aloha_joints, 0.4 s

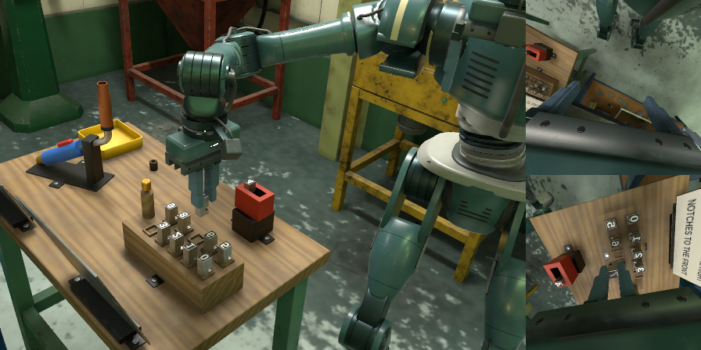R joints 52 63 -41 97 -105 105 -49, 452 -396 149, 0 -1 -100, 96 -28 0, 17. L joints 118 9 -77 103 -58 99 -80, 287 -34 367, 0 0 -100, 0 100 0, 110. Torso joints 373. Base. Camera 1014 -17 630, -76 -37 -54, -48 88 6
[2.063, 0.160, -1.344, 1.802, -1.020, 1.728, -1.397, 1.00, 0.903, 1.097, -0.719, 1.689, -1.841, 1.838, -0.856, 0.15, 0.373, 0.000, 0.000, 0.000]

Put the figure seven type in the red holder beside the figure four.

[2.062, 0.160, -1.345, 1.803, -1.022, 1.727, -1.397, 1.00, 0.749, 1.378, -0.679, 2.073, -1.655, 1.716, -0.663, 0.00, 0.374, 0.000, 0.000, 0.000]
